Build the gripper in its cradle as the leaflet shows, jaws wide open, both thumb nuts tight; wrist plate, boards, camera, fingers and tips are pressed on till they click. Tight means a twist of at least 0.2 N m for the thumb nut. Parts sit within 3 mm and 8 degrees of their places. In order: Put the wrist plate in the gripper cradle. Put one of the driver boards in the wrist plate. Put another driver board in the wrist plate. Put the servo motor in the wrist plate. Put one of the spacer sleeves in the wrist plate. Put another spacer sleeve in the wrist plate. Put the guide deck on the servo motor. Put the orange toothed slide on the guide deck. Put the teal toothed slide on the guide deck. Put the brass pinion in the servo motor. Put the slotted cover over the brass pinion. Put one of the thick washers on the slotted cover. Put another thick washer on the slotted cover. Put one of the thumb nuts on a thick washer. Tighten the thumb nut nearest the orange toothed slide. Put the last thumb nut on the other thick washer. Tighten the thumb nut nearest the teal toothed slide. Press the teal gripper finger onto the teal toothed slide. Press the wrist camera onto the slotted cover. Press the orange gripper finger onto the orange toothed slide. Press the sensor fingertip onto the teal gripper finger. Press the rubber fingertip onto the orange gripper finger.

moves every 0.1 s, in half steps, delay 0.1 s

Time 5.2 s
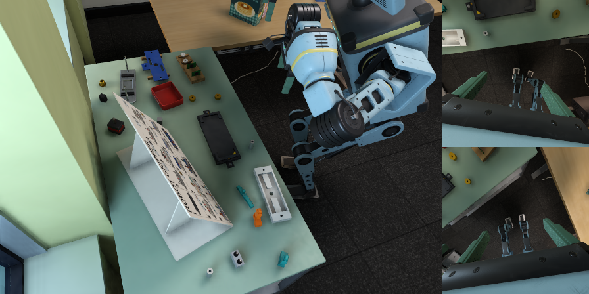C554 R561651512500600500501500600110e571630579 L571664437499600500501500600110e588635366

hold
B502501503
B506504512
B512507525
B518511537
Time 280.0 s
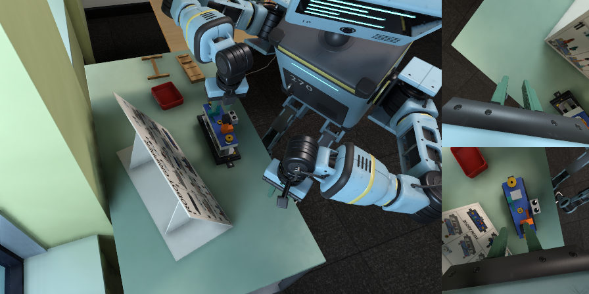C554 R515671410494598517598502522033e485621469 L561688342499600500418499557029e636644324

R400494534488538502500e478514584
R400498534488538502500
R398502534488538502500
R398504536490538502500
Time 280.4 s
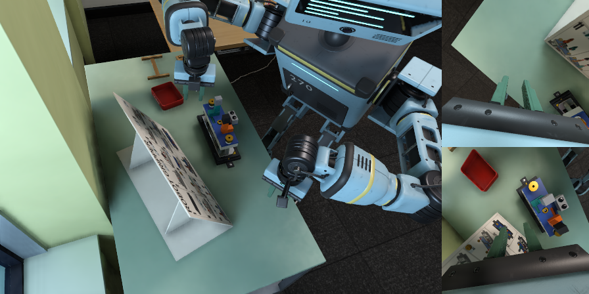C554 R494671418497599510600504493033e481625487 L561688342499600500418499557029e636643324

R400506536490538500500
R402510534490536500500
R402512532490536500500e500516546
R416516528492532498500e502510538
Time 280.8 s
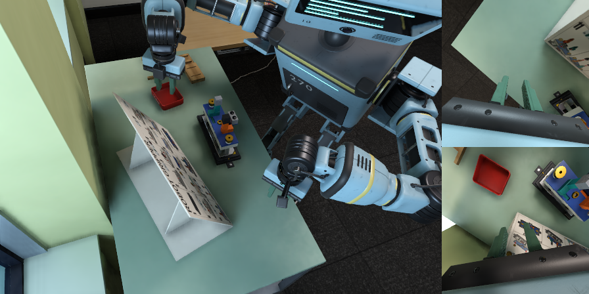C554 R475673425499600504595502469033e481629497 L561688342499600500418499557029e636644324

R440518520494524498500e500514524
R464514512496514500500e500510514
R484506504e500504506
hold
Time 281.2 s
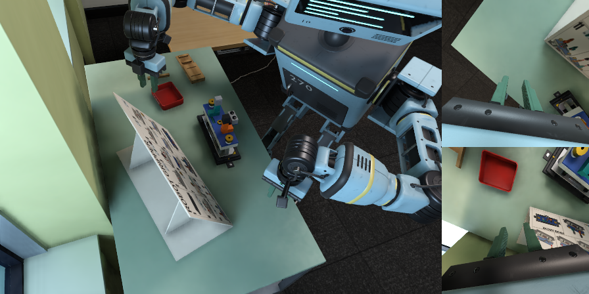C554 R463676429501600500589499454033e481631502 L561688342500600500418500557029e636644324

R502500500
hold
hold
hold
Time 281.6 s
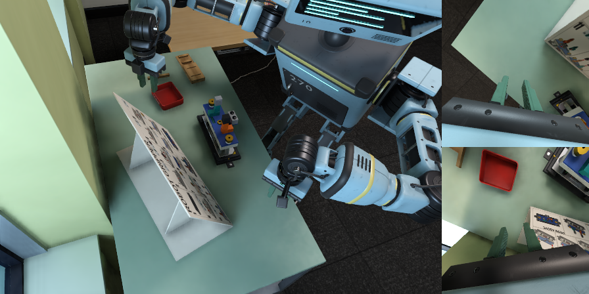C554 R464676429500600500589500454033e481632503 L561688342500600500418499557029e636644324

hold
hold
hold
hold
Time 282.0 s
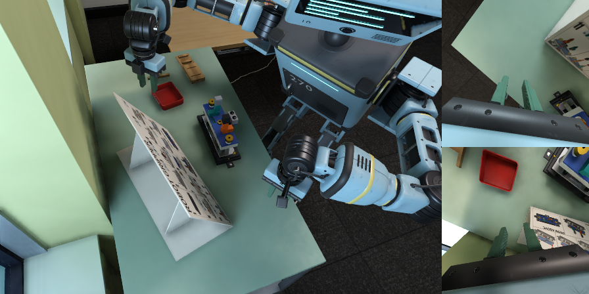C554 R464676429500600500589500454033e481632503 L561688342500600500418499557029e636644324

hold
hold
hold
hold
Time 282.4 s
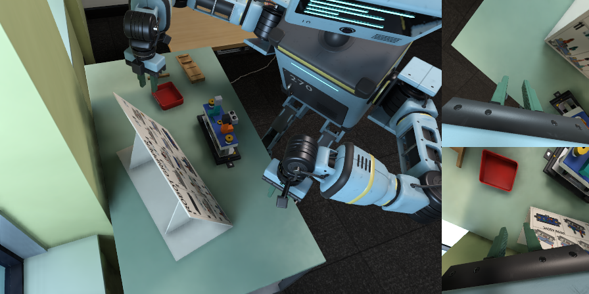C554 R464676429500600500589500454033e481632503 L561688342500600500418499557029e636644324

done
